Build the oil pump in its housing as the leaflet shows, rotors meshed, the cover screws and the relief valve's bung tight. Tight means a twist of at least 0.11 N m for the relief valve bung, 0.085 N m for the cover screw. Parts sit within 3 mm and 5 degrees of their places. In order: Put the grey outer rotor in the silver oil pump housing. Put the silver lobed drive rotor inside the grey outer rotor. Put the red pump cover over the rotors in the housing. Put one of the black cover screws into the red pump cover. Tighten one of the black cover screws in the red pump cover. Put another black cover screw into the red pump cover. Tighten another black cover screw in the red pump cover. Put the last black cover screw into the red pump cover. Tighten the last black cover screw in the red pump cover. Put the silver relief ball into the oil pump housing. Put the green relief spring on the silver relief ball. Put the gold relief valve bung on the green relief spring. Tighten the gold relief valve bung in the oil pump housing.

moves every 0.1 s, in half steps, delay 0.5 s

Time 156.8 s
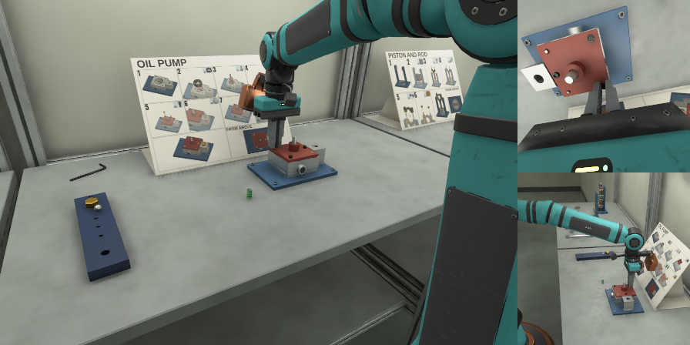C526 R515574444499600499404499471009

R499498496499636498500
R499498496499636498500
R499498496499636498500
R499498496500636500500
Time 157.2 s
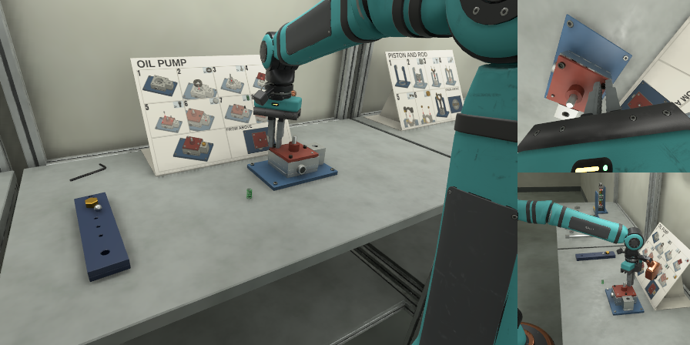C526 R515574444499600500414500551009

R499498496500636500500
R499498496500638500500
R499498496500638500500
R499498496500630500500
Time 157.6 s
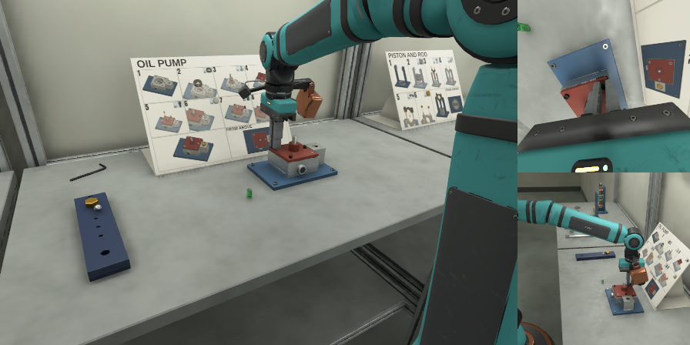C526 R515574443500600500480500598009

R499498496500590500500
R499498496498540501510
R499498498499468503507
R499498498501412502500
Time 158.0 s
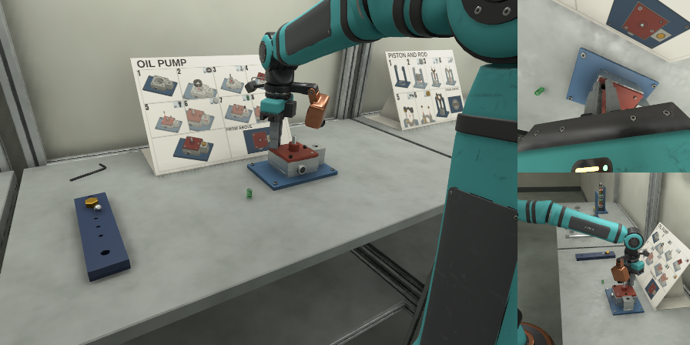C526 R515574443501600500559500581009

R501496497501376502500
R501496496500364500500
R499496496500362500500
R499498498500362500500
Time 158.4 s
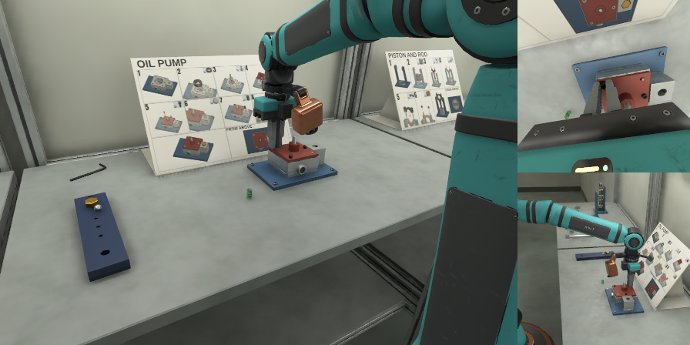C526 R515574443500600500583500556016

R499496498502362499500
R501496497503362501500
R501496497501364502500
R501498497501364502500
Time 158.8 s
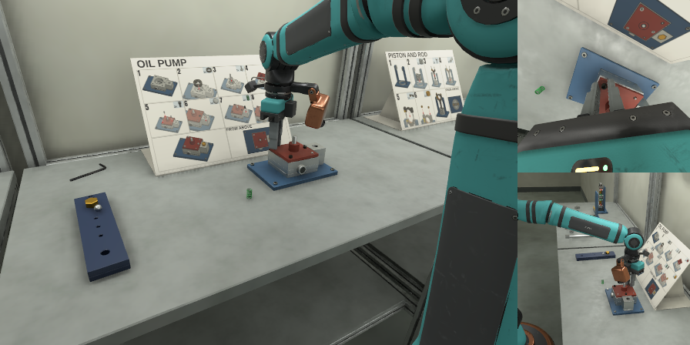C526 R515574443500600499519501598016

R499498498500364500500
R499498496503362501500
R499496496501362502500
R501496497501362502500
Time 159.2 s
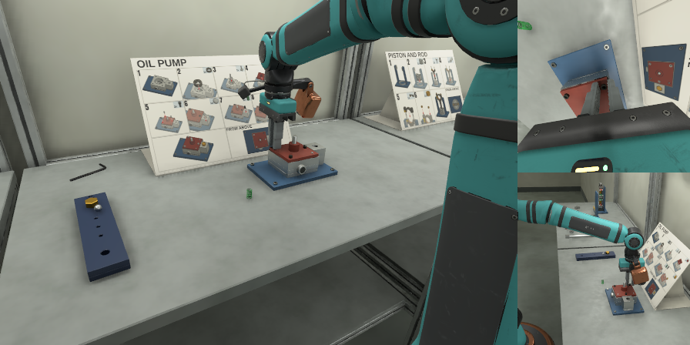C526 R515574443500600500440500580016

R501496497500364500500
R501498497500364500500
R501496497500364500500
R499496498501362502500
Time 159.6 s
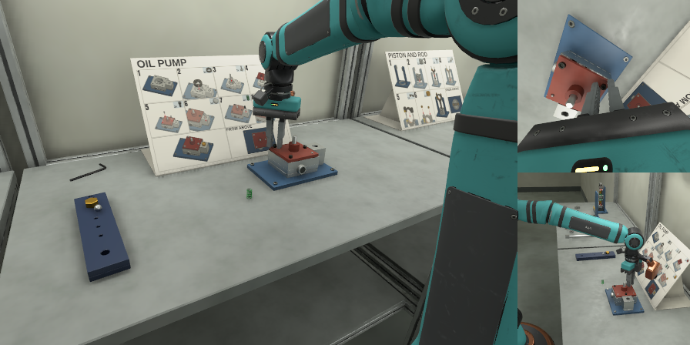C526 R515574443500600499400500510016

R499496498501362502500
R499498498501364502500
R501498497500364500500
R501498497500364500500
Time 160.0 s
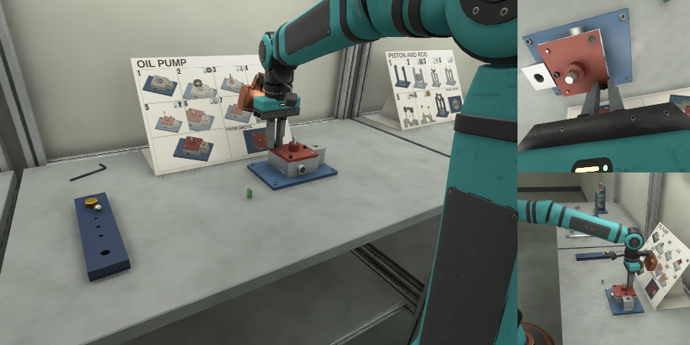C526 R515574443500600499426500433016

R501496497500362500500
R499496498500362500500
R499496498500364500500
R499498498500364500500
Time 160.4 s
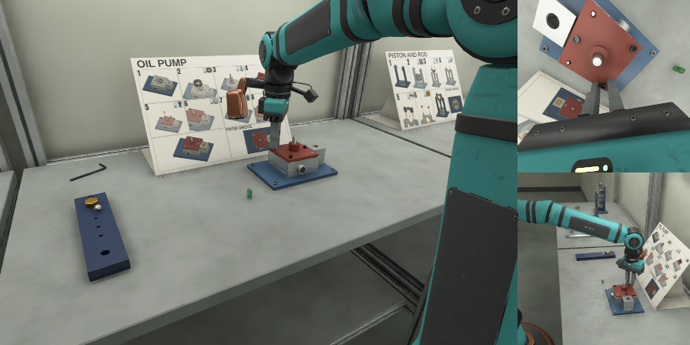C526 R515574443500600500500500400016

R501498497500364500500
R501498497500370500500
R501496497499408498500
hold
